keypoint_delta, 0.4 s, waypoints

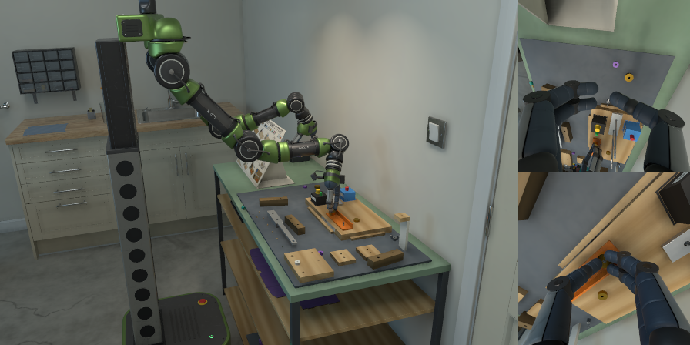R 255 707 1559, 0 100 -1, 38 1 93, 4, tips 0 -11 146, 12 10 147, -12 11 147. L 181 599 1914, -15 99 -4, 95 15 27, 15, tips 0 16 130, 12 -15 131, -12 -16 130. Base. Camera 778, -1 34 94, 100 3 0

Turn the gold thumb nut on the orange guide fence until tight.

R500495499519499494485500504t500499500i500501500m500499499 L499499499505501502496500499t500500500i500499500m500500500 B500500500
